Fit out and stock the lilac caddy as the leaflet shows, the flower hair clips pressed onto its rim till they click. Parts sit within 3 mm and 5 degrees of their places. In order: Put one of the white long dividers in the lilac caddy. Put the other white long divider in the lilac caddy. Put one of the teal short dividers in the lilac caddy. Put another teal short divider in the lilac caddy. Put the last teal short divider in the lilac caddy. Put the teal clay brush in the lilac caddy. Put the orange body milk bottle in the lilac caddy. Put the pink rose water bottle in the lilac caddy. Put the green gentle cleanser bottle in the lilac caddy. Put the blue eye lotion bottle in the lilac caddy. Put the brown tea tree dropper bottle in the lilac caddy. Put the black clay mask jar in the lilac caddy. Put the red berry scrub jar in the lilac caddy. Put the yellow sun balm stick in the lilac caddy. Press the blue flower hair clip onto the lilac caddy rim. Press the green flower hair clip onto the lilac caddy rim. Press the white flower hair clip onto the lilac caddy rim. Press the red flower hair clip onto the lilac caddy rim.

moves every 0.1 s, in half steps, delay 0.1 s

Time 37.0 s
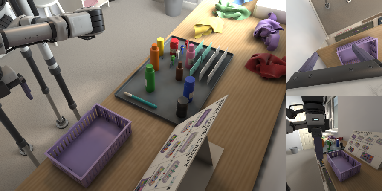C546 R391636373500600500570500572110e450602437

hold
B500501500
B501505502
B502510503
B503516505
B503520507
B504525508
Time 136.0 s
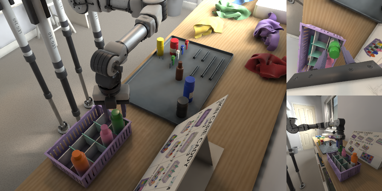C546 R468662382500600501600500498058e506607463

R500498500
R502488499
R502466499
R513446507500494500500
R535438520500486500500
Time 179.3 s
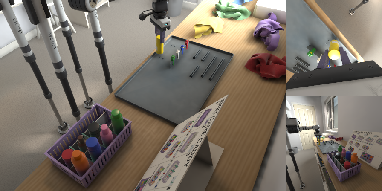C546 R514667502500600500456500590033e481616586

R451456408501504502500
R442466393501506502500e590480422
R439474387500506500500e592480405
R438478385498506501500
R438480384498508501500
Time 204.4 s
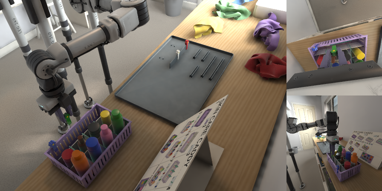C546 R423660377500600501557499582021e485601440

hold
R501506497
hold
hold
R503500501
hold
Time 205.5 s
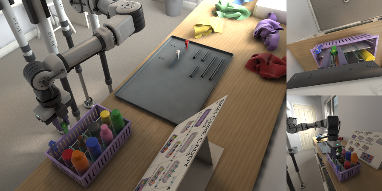C546 R422664375500600500557500582021e485603440

R500506500500500500500
R500512500
R500512500
R500508500
hold
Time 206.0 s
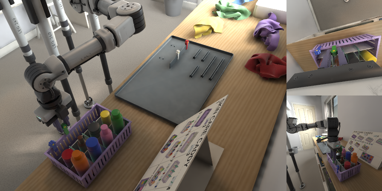C546 R422667375500600500557500582021e485604440

hold
hold
R500514500
R500528500
R500532500
R500526500
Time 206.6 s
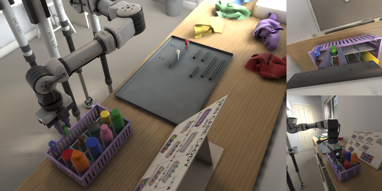C546 R422670375500600500557500582021e485606439

R500520500
R500514500
R502512499
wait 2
R500506500
R500500500
R499498498
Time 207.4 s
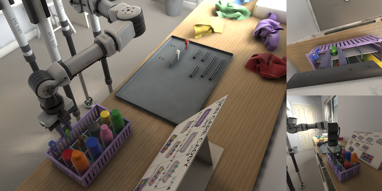C546 R422673375500600500557500582021e485607439

hold
hold
R500502500
R500504500
hold
hold
R499504498500500500514
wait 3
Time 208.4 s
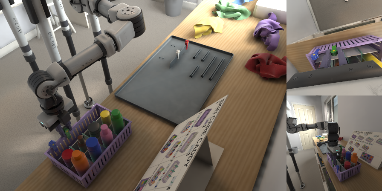C546 R422673375500600500557500582025e484607439

R500502500
hold
R501488502
R501466502
R513450511
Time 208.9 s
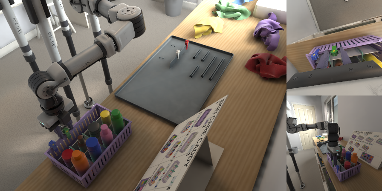C546 R422672375500600500557500582035e485605439

R531446529
R554458555
R578474578
R590488592
R595496597e585502607
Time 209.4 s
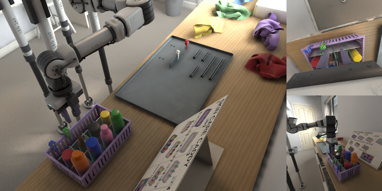C546 R435661388500600499557500582035e500599455

R596502598
R596504598
R596504598
R596506598
R598506597503498501500
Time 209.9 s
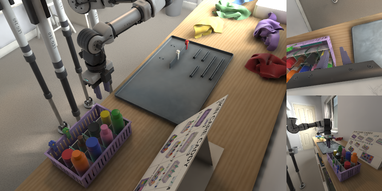C546 R459662413500600499557501582035e517600488

R598506597
R595506597
R595506597
R595504597
R595504597
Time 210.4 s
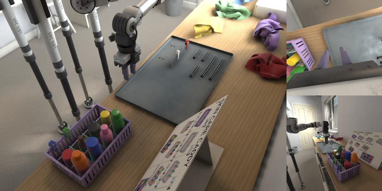C546 R484663438500600500557500582035e519603525

R597506596
R597506596
R598506597e455520615
R595504597
R597506596
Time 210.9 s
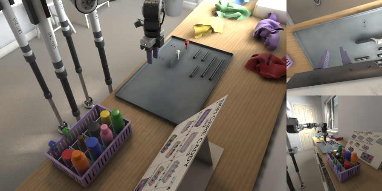C546 R509664464500600500557500582035e508607557

R597510596
R593516593
R589522589
R569530570
R544540544
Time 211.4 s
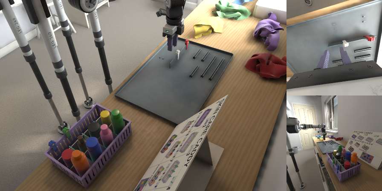C546 R532668488499600500557500583035e497610572

R521536518
R507520505
hold
hold
R500510500
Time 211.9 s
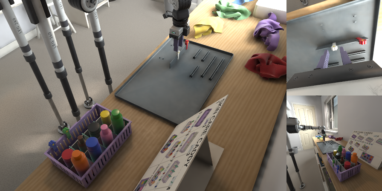C546 R536674492500600500557500582035e497612573

R500522500
R500524500
R500518500
R500522500
R500530500
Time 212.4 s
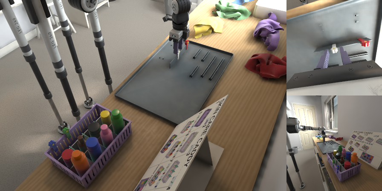C546 R536679492500600500556500583035e497615573

R500524500
hold
hold
hold
R500500500499498498465
hold
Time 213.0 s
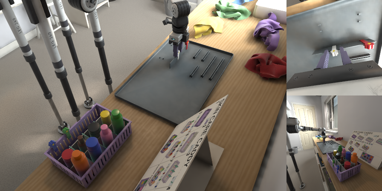C546 R536682492500600500556500583035e497616573

R500500500500500500500
hold
hold
hold
R500492500
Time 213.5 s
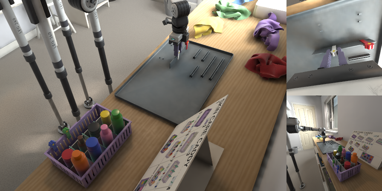C546 R536682492500600500556500583021e497616573

R500482500
R500466500
R500454500
R488446491e503482496
R469444471e509482488
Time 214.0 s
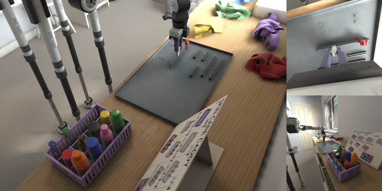C546 R536673492500600500556500583021e497612573

R444450446e518476479
R422462426
R408472413
R404480411
R402486410
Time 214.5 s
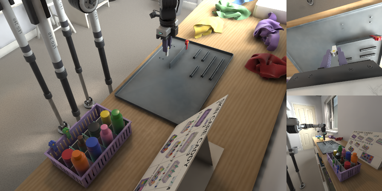C546 R516664473501600501556499583021e505606562

R402488410
R402488410
R403488409
R402490407499502503500
R403490409
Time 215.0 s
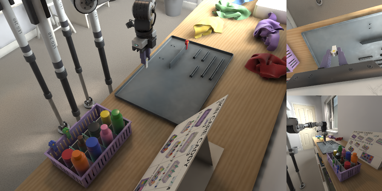C546 R491661449500600501557499583021e517601535

R402490410
R402488410
R403488409
R403490409
R403492409
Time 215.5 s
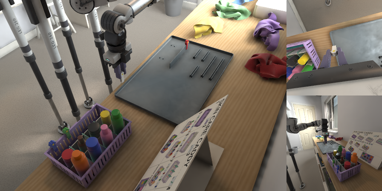C546 R466658425500600501557500582021e518596498

R403494409
R407500411
R412508416497502499500
R430520433
R456532460
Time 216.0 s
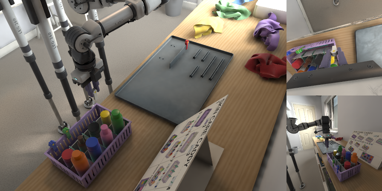C546 R443659403500600500558500582021e506595466

R482532483
R494518494
hold
hold
hold
hold
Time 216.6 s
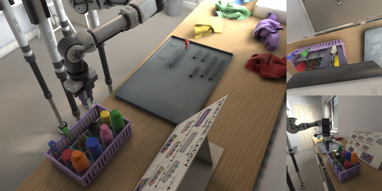C546 R440663401500600500558500582021e505598463

R502504499
R502508499
R502510499
R500506500
R500506500
R500506500
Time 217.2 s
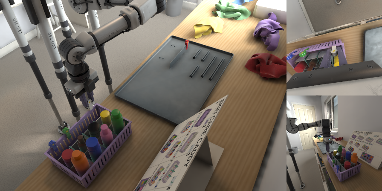C546 R440665401500600500558500582021e505599463

R500510500
R500512500
hold
R500504500
hold
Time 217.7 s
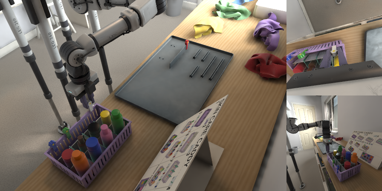C546 R440667401500600500558500582021e505600463

hold
R500514500
R500526500
R500530500
R500526500
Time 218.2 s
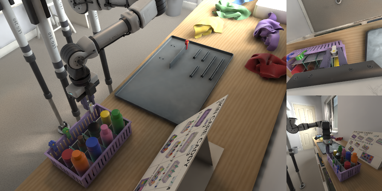C546 R440670401500600500558500582021e505602462

R500520500
R500514500
R500510500
hold
hold
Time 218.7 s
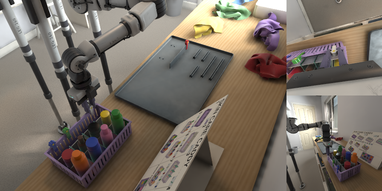C546 R440673401500600499558500582021e505603462

R500504500
R502498499
hold
hold
R502500499
R502504499
hold
hold
R502504499500500500514
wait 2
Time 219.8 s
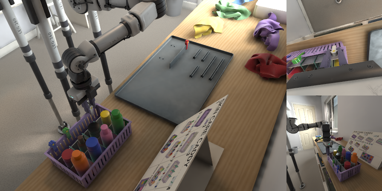C546 R440673401500600500558500582022e505603462

hold
hold
R498500501
R498488501
R500466500
R513450511500498500500
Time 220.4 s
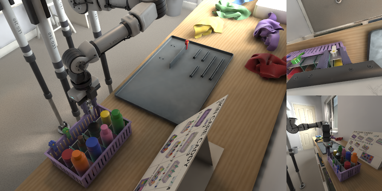C546 R440672401500600500558500582035e505601462

R530448531500494500500
R556458554500480500500
R577474576500460500500
R588488587500442500500e547488622
R586494588500430500500e538492625
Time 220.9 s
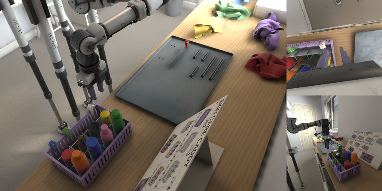C546 R453662413501600499540501592035e514595484

R581500584503424501500
R580504582503422501500
R580504582500422500500
R581504584500422500500
R582504581502422499500
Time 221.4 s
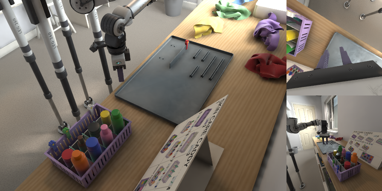C546 R474662435500600499473501596035e518593517

R582504581503422501500
R582504581500422500500
R580504582500422500500
R580504582502422499500
R582504581502422499500
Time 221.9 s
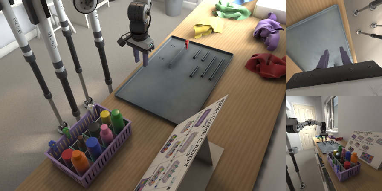C546 R495663457500600500417500555035e510591547

R582504581500422500500
R582504581500422500500
R580506582500422500500
R582506581502422499500
R582504581502424499500
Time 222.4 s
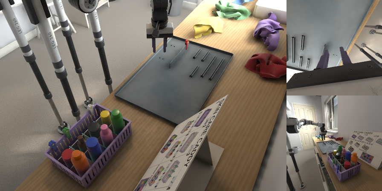C546 R516664478500600500401500487035e497589567

R582504581500424500500
R584506584500424500500
R588508587500426500500
R586516588502436499500
R584522584502454499500
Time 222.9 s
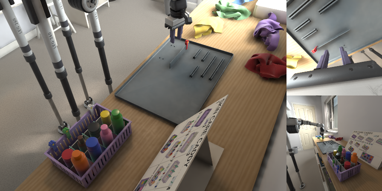C546 R538666500499600500431499428035e490590575

R568532568501474497500
R543540543
R519536519
R507518505
hold
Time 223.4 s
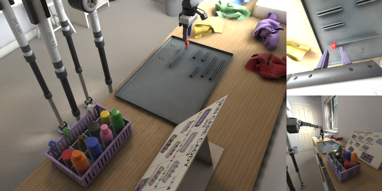C546 R550674513500600500444500417035e490595577

R499500498500500500500
hold
R500506500
R502518499
R502522499
R502520499
